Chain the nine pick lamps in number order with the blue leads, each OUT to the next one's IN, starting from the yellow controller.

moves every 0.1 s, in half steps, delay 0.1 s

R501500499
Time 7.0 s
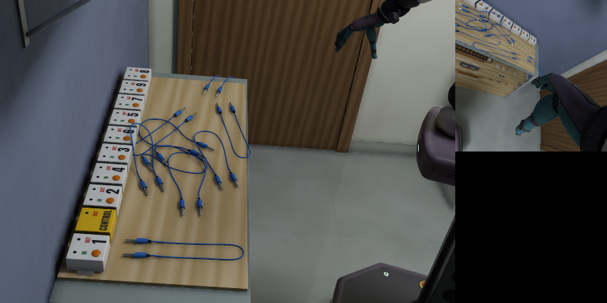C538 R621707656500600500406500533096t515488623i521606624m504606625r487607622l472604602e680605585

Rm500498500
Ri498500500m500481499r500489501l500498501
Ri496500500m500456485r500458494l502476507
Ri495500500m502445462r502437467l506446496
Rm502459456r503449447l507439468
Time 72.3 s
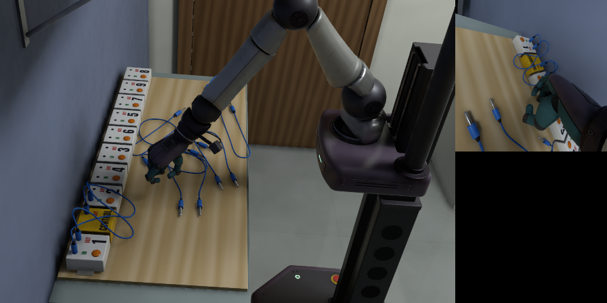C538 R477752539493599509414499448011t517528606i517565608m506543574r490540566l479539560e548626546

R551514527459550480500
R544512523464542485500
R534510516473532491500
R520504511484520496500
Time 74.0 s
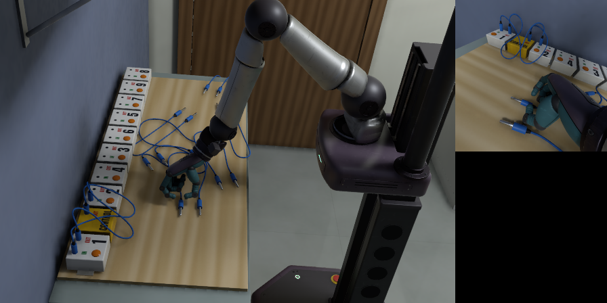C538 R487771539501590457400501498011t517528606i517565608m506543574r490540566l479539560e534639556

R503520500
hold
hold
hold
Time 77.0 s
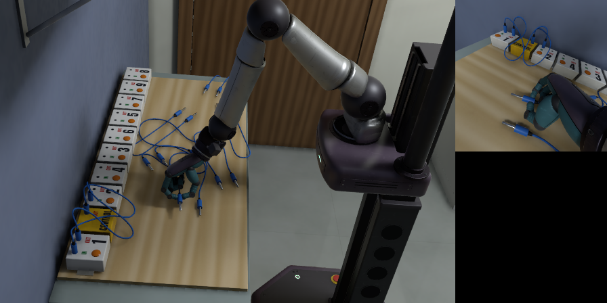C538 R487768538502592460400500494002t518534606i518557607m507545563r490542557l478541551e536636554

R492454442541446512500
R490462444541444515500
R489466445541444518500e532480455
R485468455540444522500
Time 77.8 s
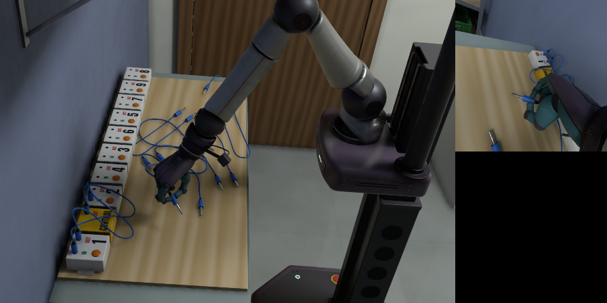C538 R482754523493599508424500435002t518534606i518557607m507545562r490542556l478541551e549626542

R455470518526446536500
R447470529525446538500
R440470542522446541500
R433470555518444542500
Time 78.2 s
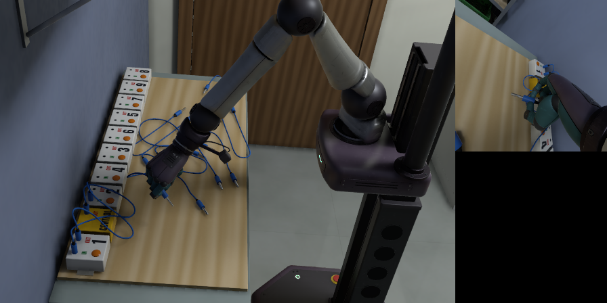C538 R475749524473595517445500416002t518534606i518557607m507545562r490542556l478541551e550626539

R428470564514444544500
R422472570511444544500
R419474567508444544500
R415478560504444545500
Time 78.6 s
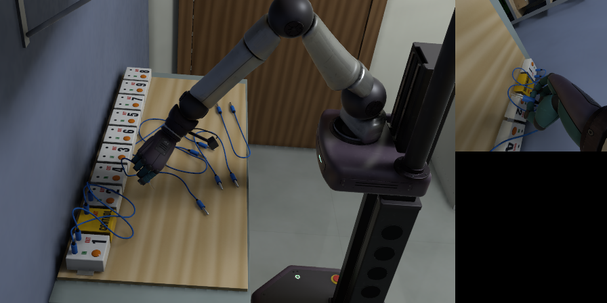C538 R462744532446583513475499403002t518534606i518557607m507545562r490542556l478541551e545630543

R411480550501444545500
R406490535497444547500e428586552
R398500513492446545500
R404518496491450541500
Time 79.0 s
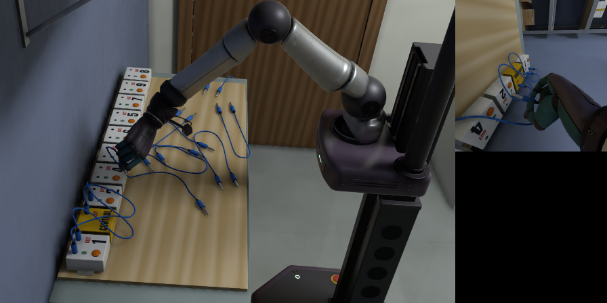C538 R444740541423564491512500401002t518534606i518557607m507545562r490542556l478541551e534640552

R415538485491458533500
R440548484492470523500
R467544488495484514500
R487530496
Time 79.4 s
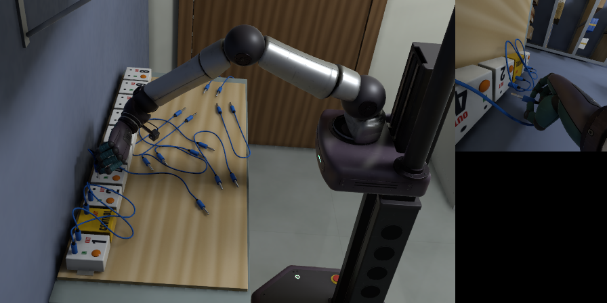C538 R429744539418547468537500407002t518534606i518557608m507545562r490542556l478541551e523660559

hold
hold
hold
R503500500
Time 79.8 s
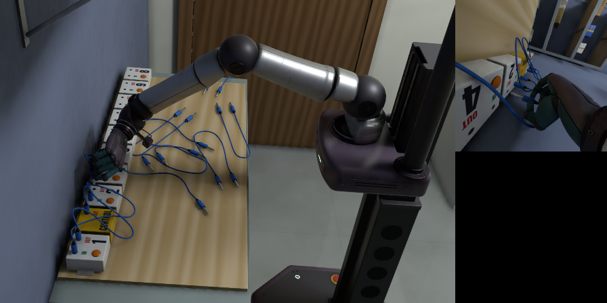C538 R427748538417544465539500408002t518534606i518557608m507545562r490542556l478541551e521665560

hold
R503500500
R503504500494498503500
R500510500492498506500
R501512501492500506500
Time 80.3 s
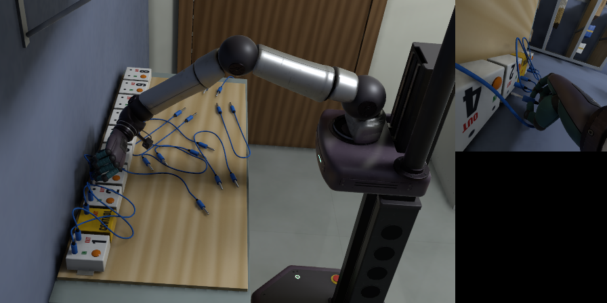C538 R427749538417543464540499408002t518534606i518557608m507545562r490542556l478541551e521666560

R501510501
R503512503
R503512503
R501510501
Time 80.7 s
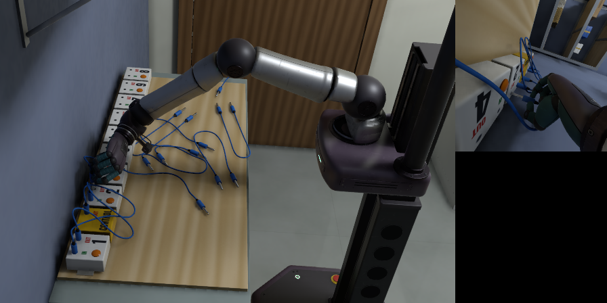C538 R427751538416540463540497408002t518534606i518557608m507545562r490542556l478541551e520668562

hold
hold
hold
hold
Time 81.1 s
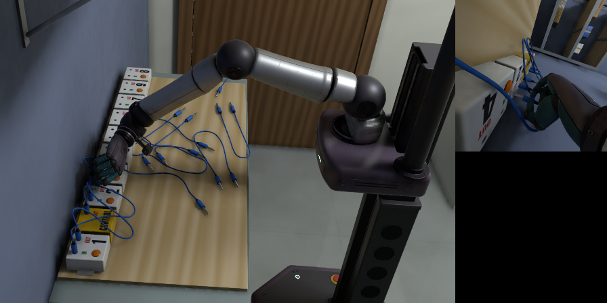C538 R427752538416540463539497408002t518534606i518557608m507545562r490542556l478541551e519670562

hold
R501500501t499507496i502490494m500500501r500501500
R501502501t501516491i504483489m500499502r500501501l500500501
R503510500t502524485i505477482
R504516501t503524484r499500500
R503522500t503525483i506475480m500501499l500500499
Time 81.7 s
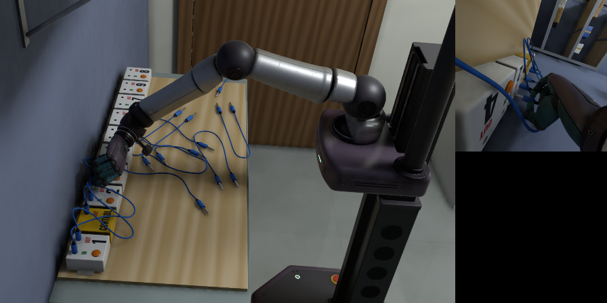C538 R427753538416540463539498408001t517534606i518557608m507544564r490543557l478542552e519670562

R504528501t504523485i505477483r500500499
R504532501t504525483i506475481
R501532501t504526482r500501499
R503538500
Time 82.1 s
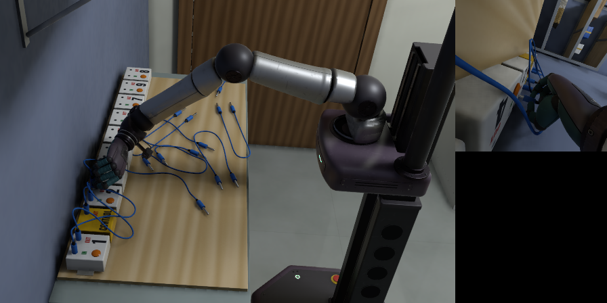C538 R427755538416539463539497408001t517535606i518557608m507545563r490543556l478542551e519672562

R503540500t505525483
R501534499
hold
R501518499
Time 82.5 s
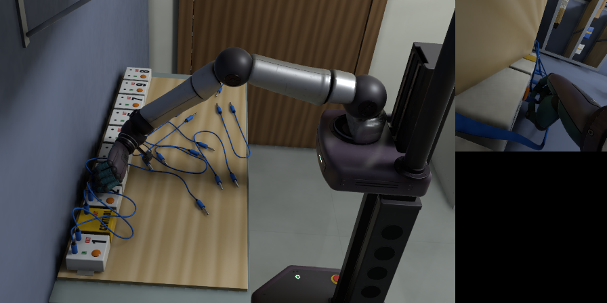C538 R427759538416539463540497408001t515536605i518557608m507545563r490543556l478542551e518676563

hold
hold
R501510499t505523485i505477483
R501504499t504512494i503488491m500499505r500500503l501498502
R501502499t503499500i500502498m500499508r500496506l500499504
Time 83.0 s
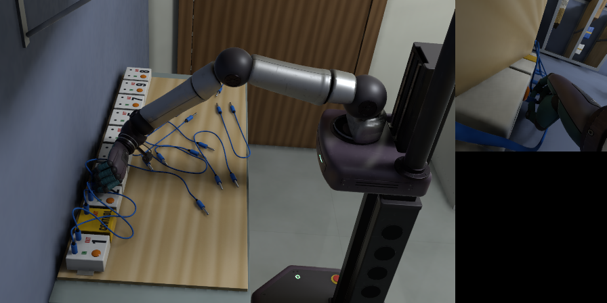C538 R427759538416539463539497408001t515536605i518557608m507545563r490543556l478541551e518676563

Rt502493502i499508499m500501507r500496507l501498505
Rt502492503i499508500m500498505r500498506
R504498498t501492503i499507501m500499504r500500504l500500502
R514492505t500498500i499505501l500500502
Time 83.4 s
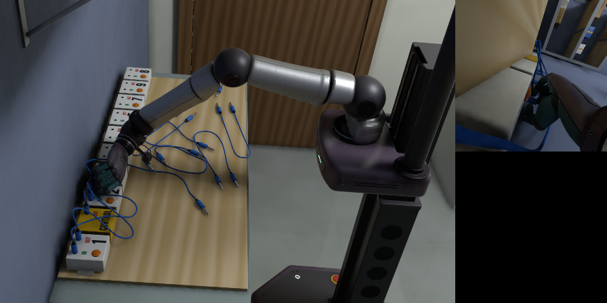C538 R427759538416540463539497408010t518529607i518565607m507544572r490540564l479539556e518675563

R527484509500500500500t500501499r500500502
R550474517503506494500i500500501l501499502
R573462520505516486500t500501499i500498500l501500502
R587454517509528476500i501497500
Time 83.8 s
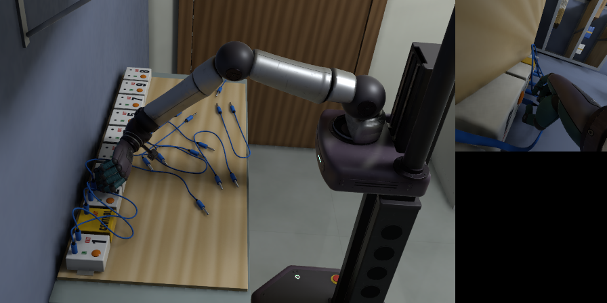C538 R432757540416542465538497407012t518528607i517568608m507543574r490540566l479539558e519671562

R592452508511538466500
R589458502510544457500i500499500
R583464500508548455500
R579474498505550452500
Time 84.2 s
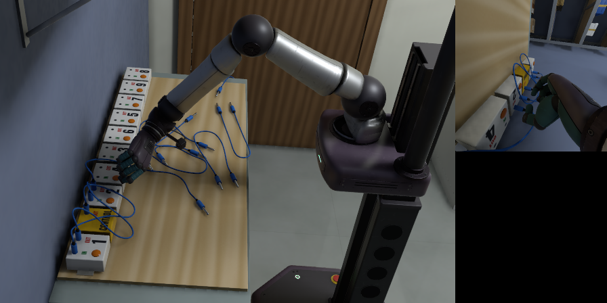C538 R446750542421559485516497401011t518529606i518565608m507543574r490540566l479539559e527650556

R576482498502550452500
R576490498499550452500
R575494500496550452500
R574500501492550453500
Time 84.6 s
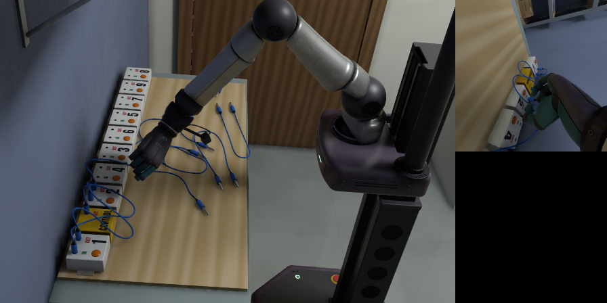C538 R458748542436577504490498400011t518529606i517565608m507543574r490540566l479539559e538635549

R572502503489550454500
R572506503485550455500
R572508503481550457500
R574510504476552458500
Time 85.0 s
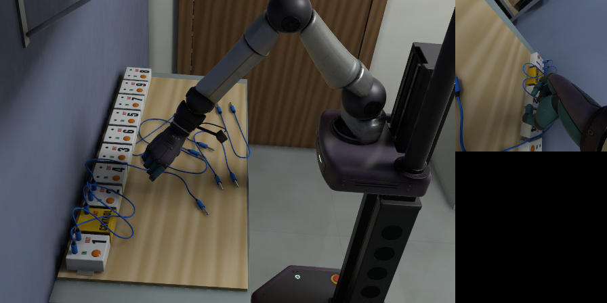C538 R472749542465593514459499409011t518529606i517565608m507543574r490540566l479539559e545628546

R574512507475552460500
R574514510472552460500
R574514510470550462500
R574514510467550465500
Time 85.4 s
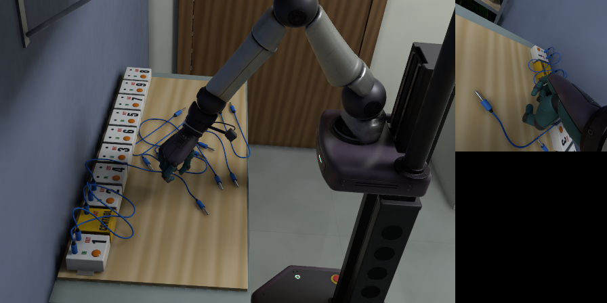C538 R484752543488599508436499423011t518529606i517565608m507543574r490540566l479539559e548625547

R572514508465548470500
R561512509470540477500
R545510508477530484500
R528506505487518490500
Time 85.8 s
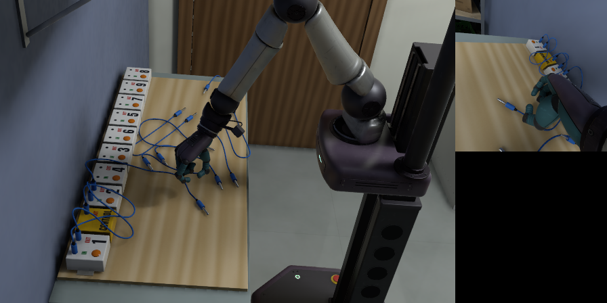C538 R497754543507599488416500446011t518529606i517565608m507543574r490540566l479539559e549624551

hold
hold
hold
hold
R504514498490500496500
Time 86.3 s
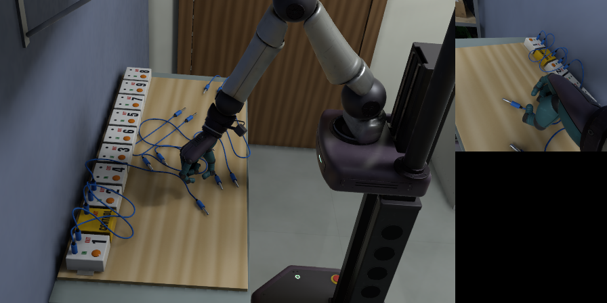C538 R500755543510598484413500451011t518529606i517565608m507543574r490540566l479539559e548624553

R506532494481500490500
R508560489470498485500
R510578484464498480500
R508586489469498484500
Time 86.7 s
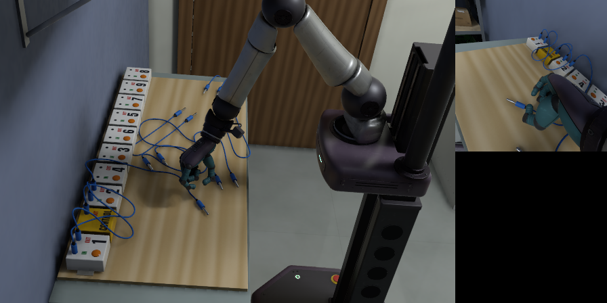C538 R500761542515595473413500450011t518529606i517565608m507543574r490540566l479539559e543629555

R507578493479500488500
R506556497
R504534498
R501516499
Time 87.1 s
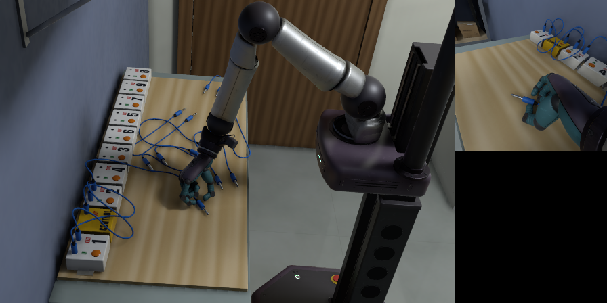C538 R501773540522590462414500450011t518529606i517565608m507543574r490540566l479539559e531643560

hold
R501502501
hold
hold
hold
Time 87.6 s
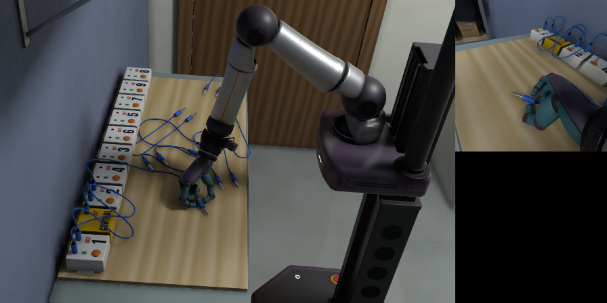C538 R502775540522590462413500450011t518529606i517565608m507543574r490540566l479539559e530645561

Rt500504500i501495500
hold
Rt500504500i501495500
Ri501495500
Rt500502500i500495500
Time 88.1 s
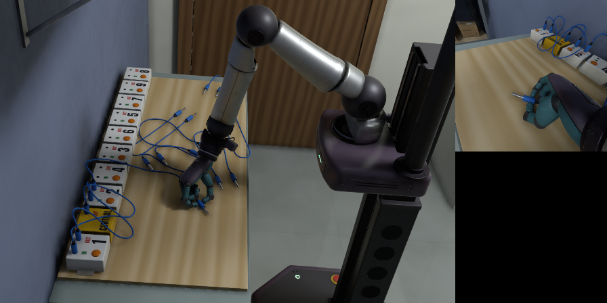C538 R502775540522590462413500450004t518532606i518560608m507543574r490540566l479539559e530645561

Rt500499500i500499500
Rt500501498i500498498r500501499l500500499
Rt501504497i501496496m500500497r500500497l500500497
Rt501506497i501494496
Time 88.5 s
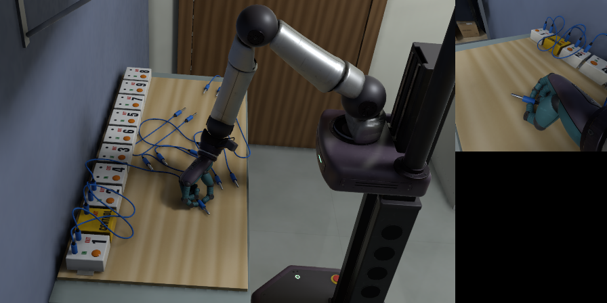C538 R502775540522590462413500450003t518532606i519558608m507543574r490540566l479539559e530645561

Rm500500497r500500497
Rt500506498i501493498m500500497r500500497l501501498
Rm500500497r500500497l501501498
Rm500500497r500500497l501501498
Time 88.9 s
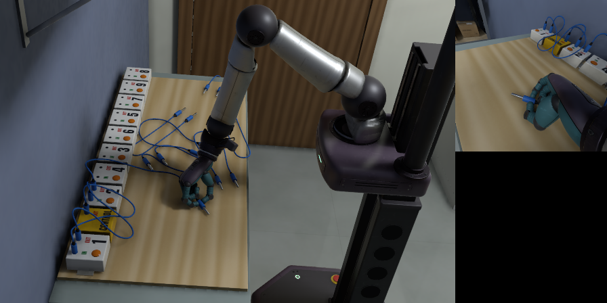C538 R502775540522590462413500450002t518534606i518557607m507544569r490540562l479540556e530645561

Rm500500497r500500497l500500498
hold
Rm500500497r500501497l500500498
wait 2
R501492501m500501498r500501499l500501499e501498493
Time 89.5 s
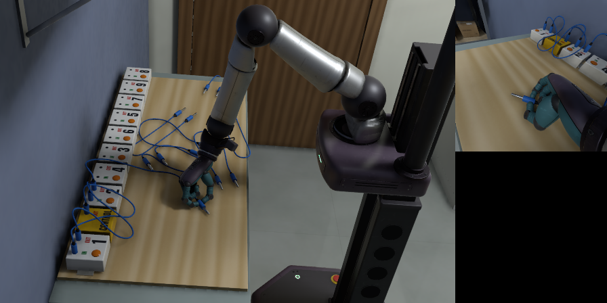C538 R502775540522590462413500450001t518534606i518557608m507544565r490541558l479540552e530645561

R501482501
R492460506506496506500
R479438513514488511500r499501499l500501499
R460424525524480518500
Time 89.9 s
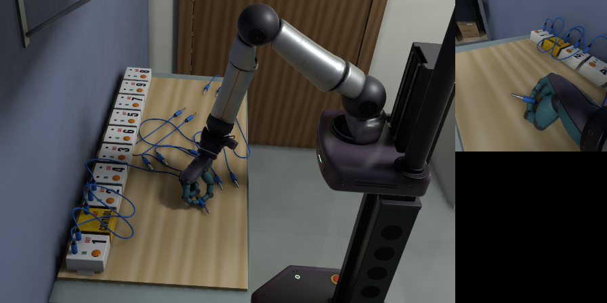C538 R501773540522590462413500450002t518534606i518557608m507544563r490541557l478541551e531643559

R443422537536472526500
R430430541543466533500
R425440547545462537500
R423448548545462540500
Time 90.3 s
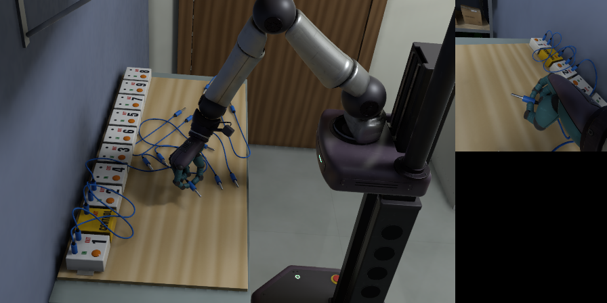C538 R494762545515596478420499440002t518534606i518557608m507545563r490542556l478542551e539633555

R425452550543462544500
R426454551541462547500
R426458551536460549500
R425460553534462552500
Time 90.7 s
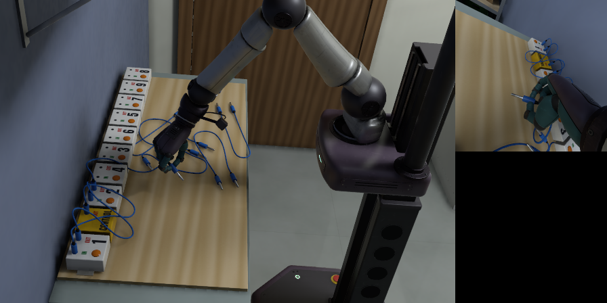C538 R478753554490599507438499422002t518534606i518557608m507545563r490542556l478542551e543629553

R425464553532462553500
R423466554528462555500
R422468553525460557500
R415468554522460558500
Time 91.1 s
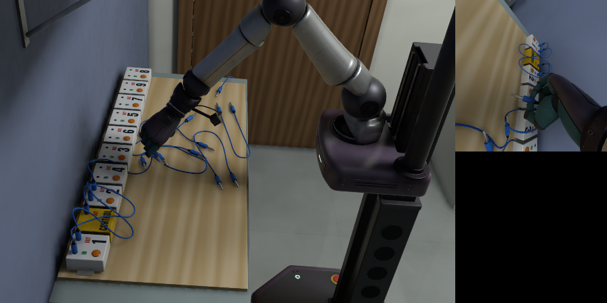C538 R464746563458589519457500410002t518534606i518557608m507545563r490542556l478542551e543629556

R409472551518462559500
R401480546515462559500
R390494539511464558500
R392512529508468552500
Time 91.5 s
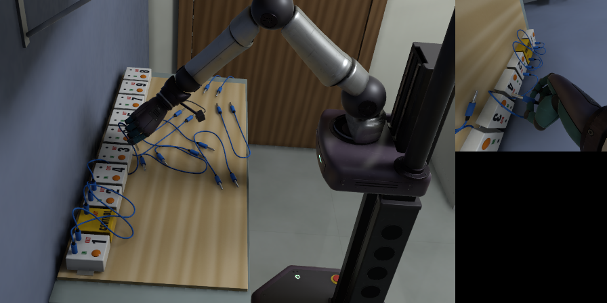C538 R450741571431571517476500403002t518534606i518557608m507545563r490542556l478542551e537636563

R404536519505474541500
R431546509502482530500
R460546504
R484532502500496508500
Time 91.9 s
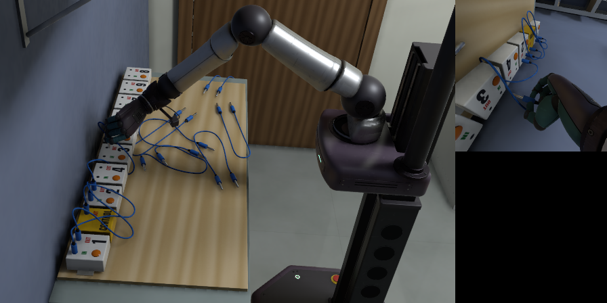C538 R430744575412547504495500400002t518534606i518557608m507545563r490542556l478542551e527652571

hold
hold
Rt501507497i502492496r500501500
hold
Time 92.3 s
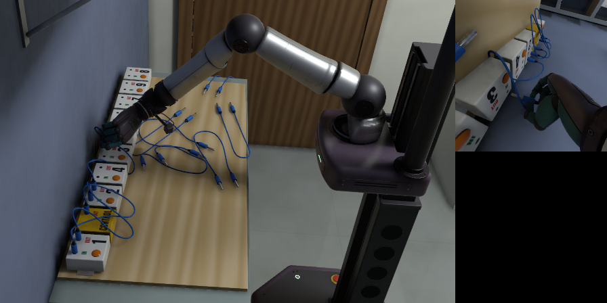C538 R428748575410544503497500400002t518534606i518557608m507545563r490542556l478542551e524657572

hold
hold
R501504501493500504500
R501508501485500507500
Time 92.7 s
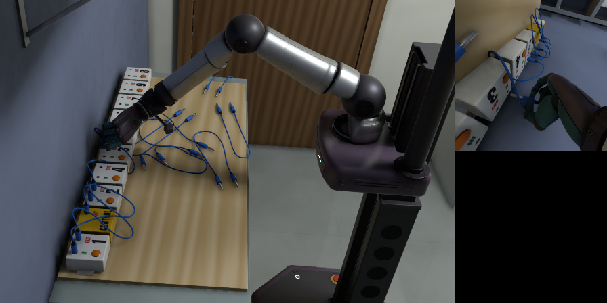C538 R428748575410544503497500400002t518534606i520557608m507545563r490543556l478542551e524657572

R501512501
R501512501
R501512501
R503512500
